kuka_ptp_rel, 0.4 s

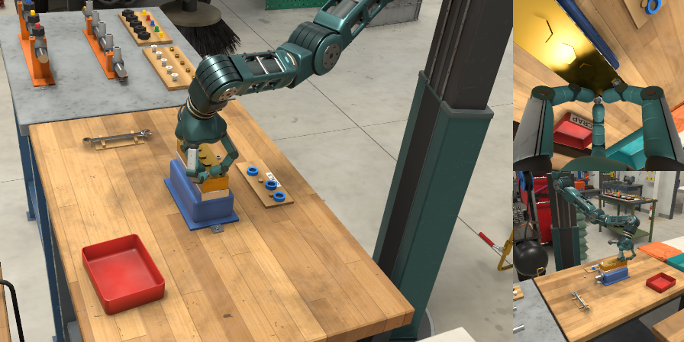R joints -40 53 46 -33 -103 -94, 516 314 115, -13 6 -99, -57 81 13, 15, tips 0 -16 136, 13 8 135, -14 8 136. Torso joints 771. Base. Camera 582 1321 807, -14 -82 -55, -99 10 9

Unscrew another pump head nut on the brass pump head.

PTP_REL {A1 1.31, A2 5.94, A3 -12.68, A4 5.90, A5 -6.98, A6 26.14}
GRIP(15.3)
